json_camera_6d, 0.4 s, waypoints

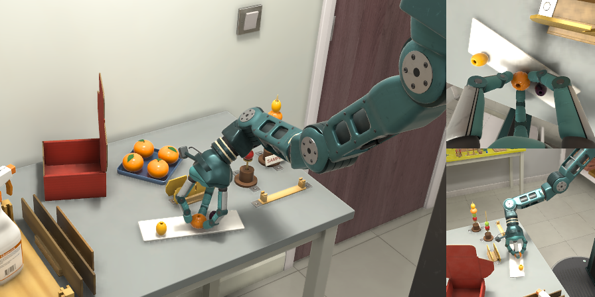R -52 153 1650, -25 90 35, 92 10 38, 31, tips 0 -24 152, 21 12 152, -20 12 152. Camera 1047, 7 -84 -54
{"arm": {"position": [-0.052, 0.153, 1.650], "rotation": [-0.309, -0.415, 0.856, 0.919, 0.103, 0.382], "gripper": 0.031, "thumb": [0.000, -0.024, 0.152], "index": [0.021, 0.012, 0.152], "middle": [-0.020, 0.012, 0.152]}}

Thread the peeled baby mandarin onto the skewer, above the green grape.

{"arm": {"position": [-0.046, 0.126, 1.643], "rotation": [-0.259, -0.419, 0.870, 0.931, 0.131, 0.340], "gripper": 0.016, "thumb": [0.000, -0.019, 0.150], "index": [0.013, 0.008, 0.149], "middle": [-0.014, 0.008, 0.149]}}
